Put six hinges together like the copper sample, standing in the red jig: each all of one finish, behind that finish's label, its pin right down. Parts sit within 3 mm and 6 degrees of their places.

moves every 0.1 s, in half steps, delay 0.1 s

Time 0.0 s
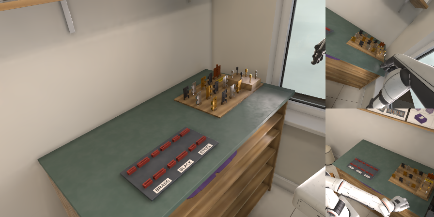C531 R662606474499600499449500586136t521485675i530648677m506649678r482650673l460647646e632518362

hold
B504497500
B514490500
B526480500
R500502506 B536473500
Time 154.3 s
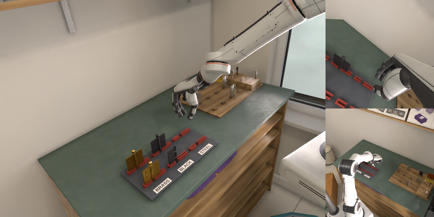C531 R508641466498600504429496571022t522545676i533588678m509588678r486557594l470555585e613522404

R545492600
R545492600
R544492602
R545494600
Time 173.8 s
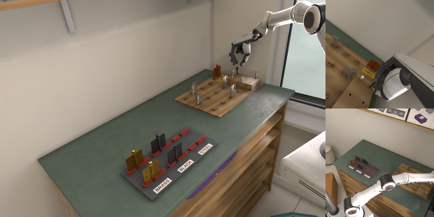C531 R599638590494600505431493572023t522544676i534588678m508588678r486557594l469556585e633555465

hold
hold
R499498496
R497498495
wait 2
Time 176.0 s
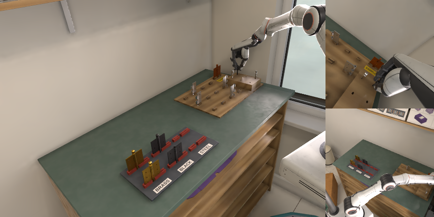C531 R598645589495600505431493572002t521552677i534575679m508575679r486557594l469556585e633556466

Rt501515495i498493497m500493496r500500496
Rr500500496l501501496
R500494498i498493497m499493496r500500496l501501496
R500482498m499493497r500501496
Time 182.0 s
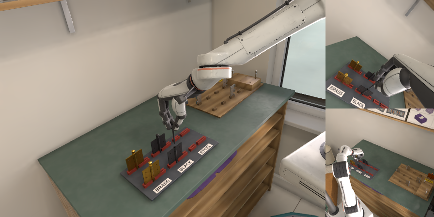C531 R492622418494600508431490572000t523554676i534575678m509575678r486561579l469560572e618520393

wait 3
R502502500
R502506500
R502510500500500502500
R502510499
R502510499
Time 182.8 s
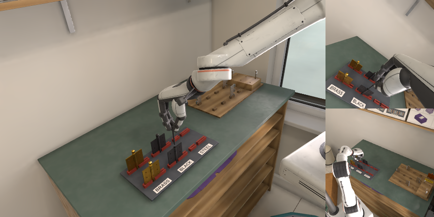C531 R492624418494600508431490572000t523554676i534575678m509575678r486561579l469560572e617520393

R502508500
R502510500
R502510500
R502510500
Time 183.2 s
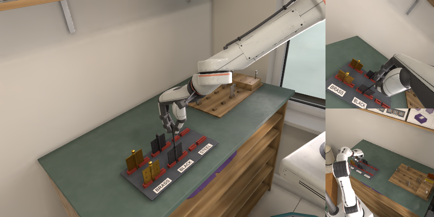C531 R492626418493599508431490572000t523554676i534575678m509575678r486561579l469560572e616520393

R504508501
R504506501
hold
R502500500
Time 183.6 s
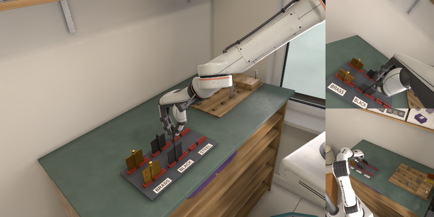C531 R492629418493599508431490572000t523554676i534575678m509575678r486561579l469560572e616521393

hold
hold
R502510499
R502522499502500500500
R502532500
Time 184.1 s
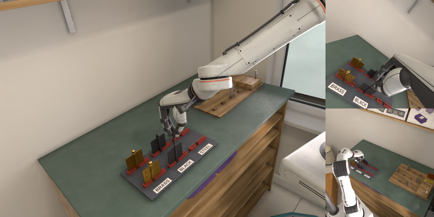C531 R492631418494599508431490572000t523554676i534575678m509575678r486561579l469560572e615521393

R502538500
R504542501
R504540501
R504532501
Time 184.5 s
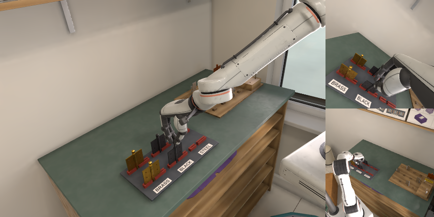C531 R492639418494599509431489572000t523554676i534575678m509575678r486561579l469560572e611522393

R502524500
R502516500
R504512501
hold
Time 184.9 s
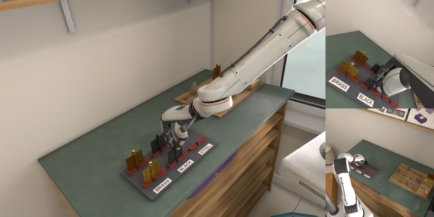C531 R493645418493599509431489572000t523554676i534575678m509575678r486561579l469560572e607523393

Rt500510497
Rt500512496i498494497m499494497
Rt500513495i498493497
Rt500511497i499495498m499495497
R502500500t500503499i500498499m500498499
Rt500499500i500501500m501501500
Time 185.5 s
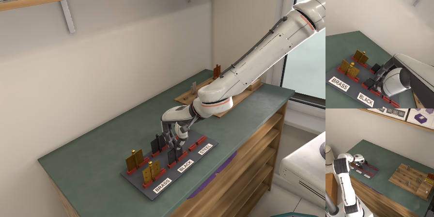C531 R493645418493599509431489572000t523555676i534575678m508574678r486561579l469560572e607523393

Rt500498500m501502500
Rt500498500i499502500m500502500
Rt500498500i500502500m500503500
R502496500t500494500i500507500m500508500r500499502l500499502
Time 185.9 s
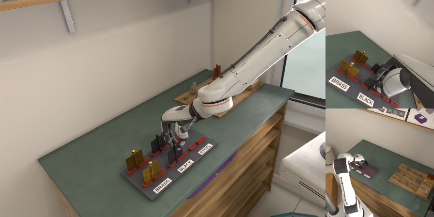C531 R493645418493599509431489572003t522552676i534577678m509576678r486561579l469560572e607523393

R502482500t499490500i501515500m500515500l500500504
R504470501t499492500i500512500r500497508l500498505
R509466506t499497500i500506500m500506500r500498506l501497508
R514470518i499499500m500499500r500499504
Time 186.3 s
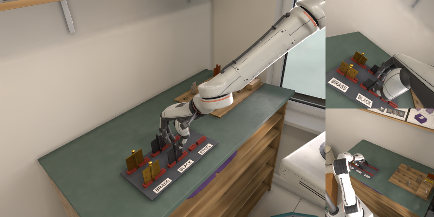C531 R493641418493599509431489572026t522543676i534590678m509591678r486558585l468558577e609522393

R528482538r500498505l501500504
R543494556l501500502
R554498573r500498504l501500502
R561498584r500500503
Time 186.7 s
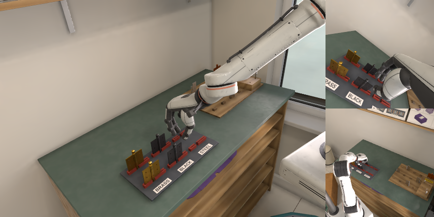C531 R500638428493599508431489572023t521544676i533589678m509589678r486556591l469556583e616521395

R565498587498500500500r500501502l501499502
R565498587r500501502
R565498587
R565498585
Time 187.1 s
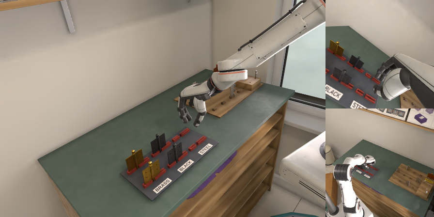C531 R513638447493600507431491571023t521544676i533589678m509589678r486557593l470555585e625519396

R565496585
R565498587500502498500
R560496581
R555496576
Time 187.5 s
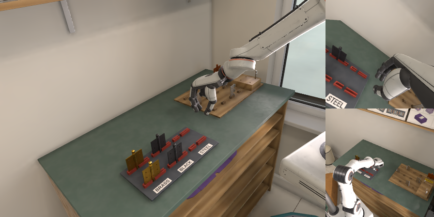C531 R525638464493600506431491572023t521544676i533589678m509589678r486557594l470555585e630519397

R551496567
R545496559
R540494553
R539496551
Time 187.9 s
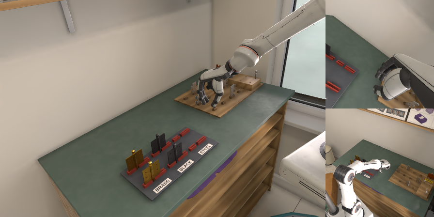C531 R536638480493600506431491572023t521544676i533589678m509589678r486557594l470555585e630519398

R541498552
R543500552500500498500
R541500552
R547500559
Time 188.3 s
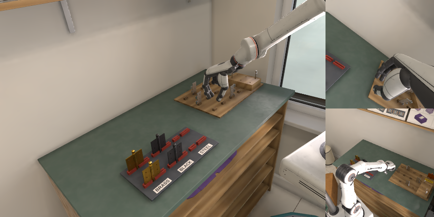C531 R544638491494600505431492572023t521544676i533589678m509589678r486557594l470555585e629519401

R557500570
R562500580500500498500
R562498582
R563500584
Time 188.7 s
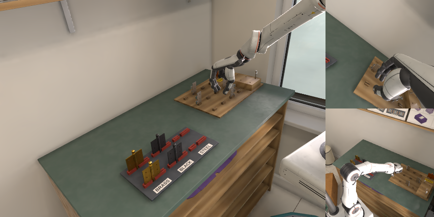C531 R554638505494600505431492572023t521544676i533589678m509589678r486557594l470555585e628520407

R565500585
R562498580
R558498572
R547502559
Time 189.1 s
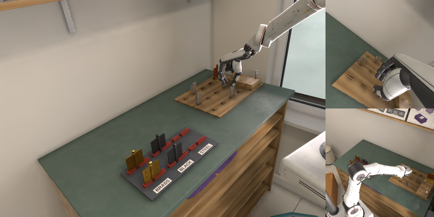C531 R567638524494600505431493572023t521544676i533589678m509589678r486557594l470555585e627522418

R534506546500502498500
R521512530
R513520516502500499500
R507522504
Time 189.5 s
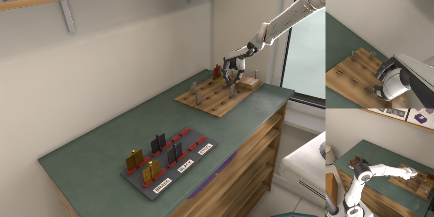C531 R575640536495600504431493572023t521544676i533589678m509589678r486557594l470555585e627525426

R502514499
R500506498
hold
hold
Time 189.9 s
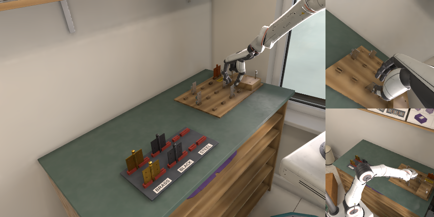C531 R576643536495600505431493572023t521544676i533589678m509589678r486557594l470555585e627526428

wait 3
R501498496
hold
R499498496
hold
hold
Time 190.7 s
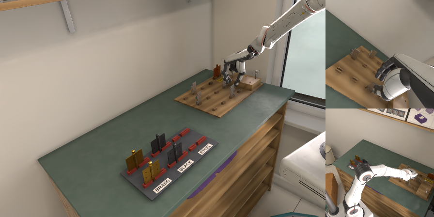C531 R575643536495600505431493572023t521544676i533589678m509589678r486557594l470555585e627526428

hold
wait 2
R502510499502500500500t500504500i500495500m500496500
R505520497
R505524497502502500500t500504500i500495500m500496500
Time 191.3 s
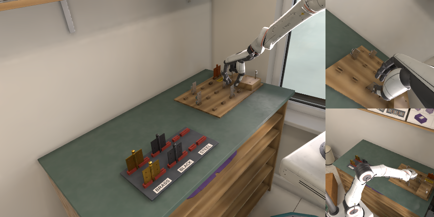C531 R575645536495600506431492572019t521546676i533586678m509587678r486557594l470555585e627526428

R502522499t500504500i500495500m500496500
R500518498i500495500m500496500
R500510498t500503500i500495500m500496500
Rt500504500i500495500m500495500
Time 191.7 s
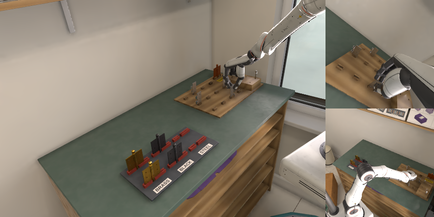C531 R576650536495600506431492572009t521550676i533580678m509582678r486557594l470555585e626527430

Ri500495500m500495500
Rt500504500i500495500m500495500
Rt500504500m500495500
Rt500502499i500497499m500499499
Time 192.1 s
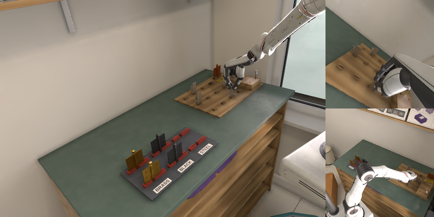C531 R576650536495600507431492572002t522553677i534576679m509577678r486557594l470555585e626527430

Rt501510497i499495498m499497498r500501497l500501497
Rt502517494i498492496m499494496r500500496l501500496
Rt502520493i497491496m499492496r500500496l501500496
Ri497490496m500491496r500500496l501501496
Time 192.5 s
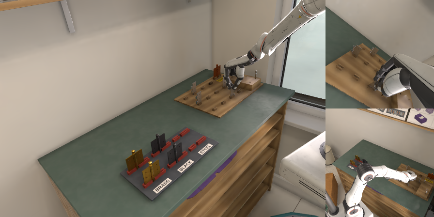C531 R576650536495600507431492572000t521555676i534574678m509575677r486557591l470556582e626527430

R500484498r500500496l501501496
R500468498i498489496r500500496
R496448493r500501496l500501497
R489438485500498498500r499501496l500501497
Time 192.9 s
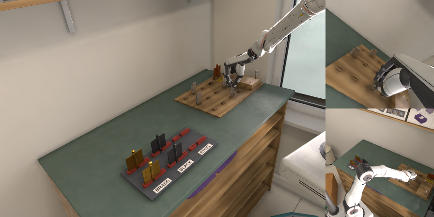C531 R576646535495600507431492572000t521555676i534574678m509575677r487557586l471557578e627526429

R476444473
R460462461500500498500i497490496r499501497l500501497
R442484444502500499500
R430496433502500499500
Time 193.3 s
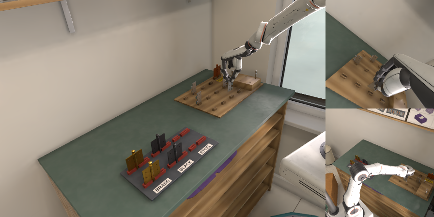C531 R569636529496600508431492572000t521555676i534574678m510575677r486558582l469558574e627523420

R426500426501500496500r500502498l500501498
R426500426
R433500431502498499500
R439500439r499502499
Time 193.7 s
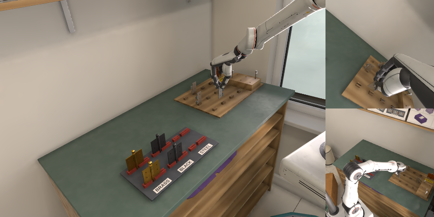C531 R553636513499600510431492572000t522555676i534574678m510575677r486560580l469559572e626521411

R442498444500500500500
R444500445
R447500447500500500500
R447500447
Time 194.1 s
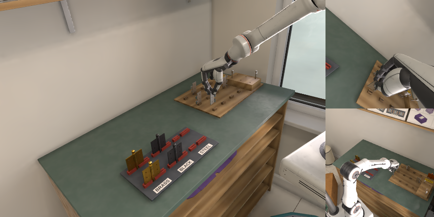C531 R541637501500599511430492571000t521555676i534574678m510575677r485561579l469559572e624520407

R444500445500500500500
R442500442
R438502437500500498500
R429502428
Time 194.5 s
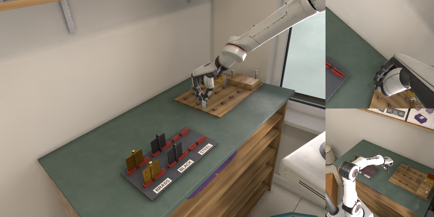C531 R528637488501599511430492571000t521555676i534574678m510575677r485561579l469559572e622520405

R424502425502498499500
R426502426
R426502426500500498500
R428502426
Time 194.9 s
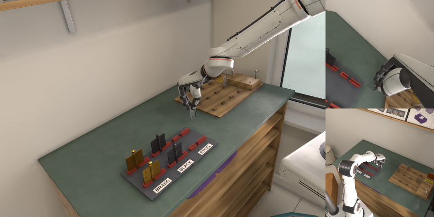C531 R512638472503599514430492571000t521555676i534574678m510575677r485561579l469559572e616521404

R431502431
R440502437
R453504451
R466508464
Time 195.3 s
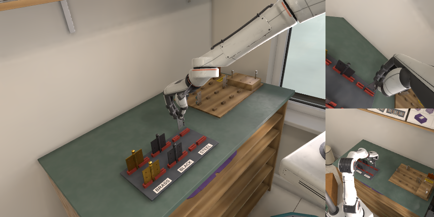C531 R497639457504599514430493571000t522555676i534574678m510575677r485561579l469559572e607523402

R481516479
R490520489
R497520495
R500512498
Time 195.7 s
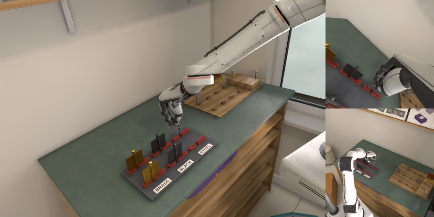C531 R493643453504599513430493571000t522555676i534574678m510575677r485561579l469559572e602525402

hold
Rt503519493
R504498499
hold
hold
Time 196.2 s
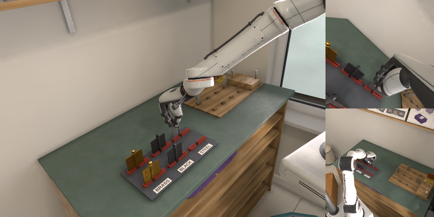C531 R493644453503599513430493571000t522555676i534574678m510575677r485561579l469559572e602526402

hold
R502498500
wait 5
R504496501
hold
R504498501
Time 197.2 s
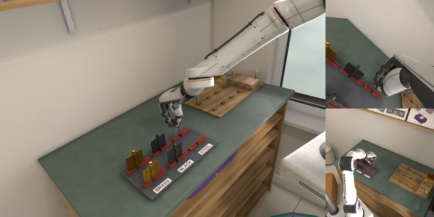C531 R493644453503599513430493571000t522555676i534574678m510575677r485561579l469559572e602526402

R502498500502500499500
hold
R502500499500502500500
R500504500499506498500
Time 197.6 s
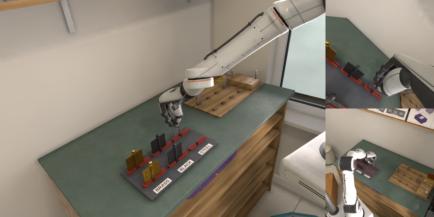C531 R493644453504599514430493571000t522555676i534574678m510575677r485561579l469559572e601526402

R498506500499508496500
R500506500500504498500
R502504499
R502504499500500502500
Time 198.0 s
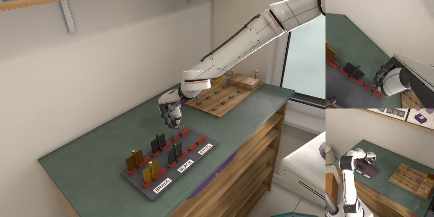C531 R492646453506599514433494574000t522555676i534574678m510575677r485561579l469559572e599527402

R502504499497500503500
R505504503495500505500
R509504506494500507500
R511506507494500509500
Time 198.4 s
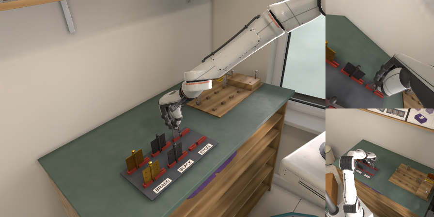C531 R493647454504599511433494574000t522555676i534574678m510575677r485561579l469559572e599527403

R511506507494500509500
R509506504495500505500
R504508501497500503500
R502506500
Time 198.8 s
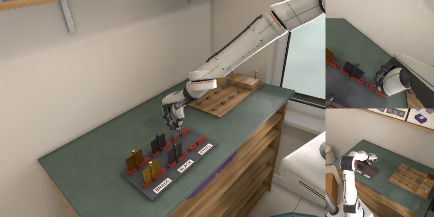C531 R494649454499600506433494574000t522555676i534574678m510575677r485561579l469559572e601526404

R502498499
hold
R502498500
hold
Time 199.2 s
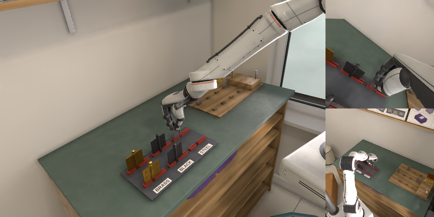C531 R494650454499600506433494574000t522556676i534574678m510575677r485561579l469559572e601526404

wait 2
Rt503516494i498492497m499492496
R504496501t501507498i499497499m499497499
Rt500499500i500501500m500501500
Rt500499500i500501500
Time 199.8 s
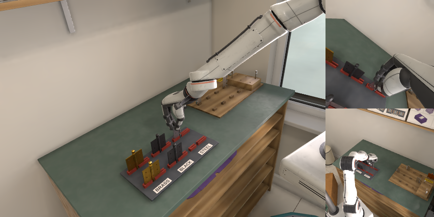C531 R494649455499600506433494574000t522555676i534574678m509575678r485561579l469559572e601526404

R502498499t500499500i500502500m500502500
R502496499t500498500i500502500m500502500
R502484499t500496500i500505500m500505500r500500501l500500501
R504472501t500490500i500512500m500511500r500499502l500499502
R506466508t500492500r500497509l501497507
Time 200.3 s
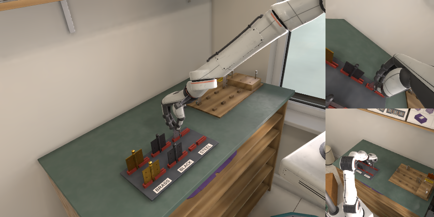C531 R494648454498600506433494574005t521552676i534577678m509579678r485561579l469559572e602526404

R512468517t500495500r500498506l502495507
R522476536r501496507l501498507
R531488555r501498505l500500504
R541494574l500501504
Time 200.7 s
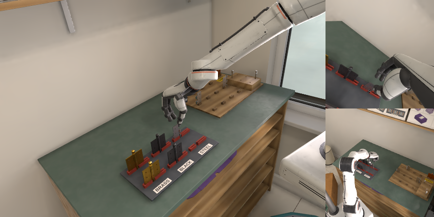C531 R496642459498600507433494574023t521544676i534588678m509588678r486558587l469555580e606524404

R548492586500498502500r500500503
R551492591r500501502l501500502
R551492591r499501502l501500502
R549492591502500500500r499501502
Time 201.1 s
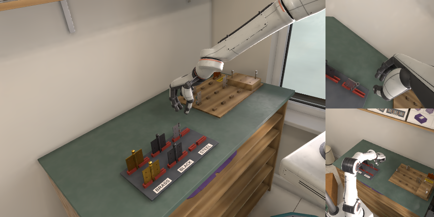C531 R505641477498600506432494573023t522544676i534588678m509588678r486556592l469556583e609524409

R551490591502498500500
R551490591r500500501
R551492591501500502500
R551492591
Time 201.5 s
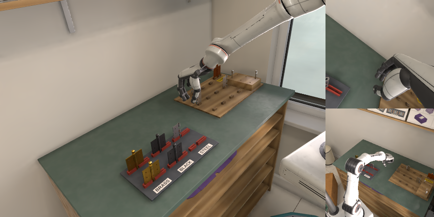C531 R515640497497600505432494573023t522544676i534588678m509588678r486557594l470556585e611525415

R552492589502498500500
R548492580
R540494570
R532500553
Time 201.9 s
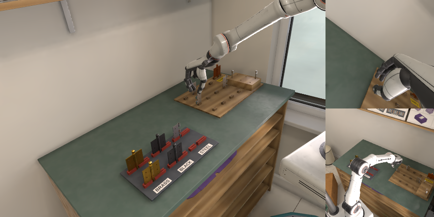C531 R525638517496600505431494572023t522544676i534588678m509588678r486557594l470556585e612527423

R524506537
R514516520
R508520510
R505518503
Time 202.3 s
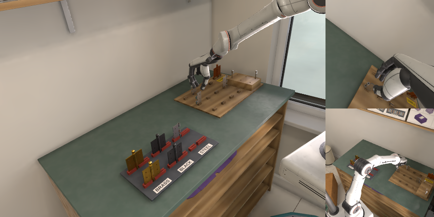C531 R530640526496600505431494572023t521544676i534588678m509588678r486557594l470556585e611529428

R504512499
hold
R500498498
hold
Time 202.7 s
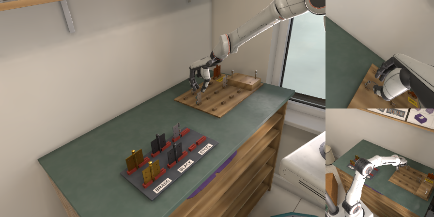C531 R530643527496600506431493572023t522544676i534588678m509588678r486557594l470556585e611530429

hold
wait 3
R500498498
hold
hold
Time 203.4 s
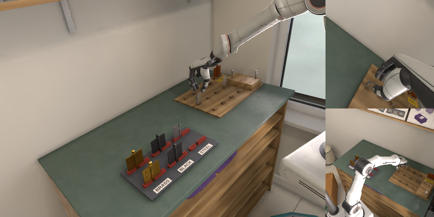C531 R530643527496600506431493572023t522544676i534588678m509588678r486557594l470556585e611530429

R502498499
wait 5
R502510499t500504500i500494500m500495500
R502520500
R502526500t500504500i500494500m500495500
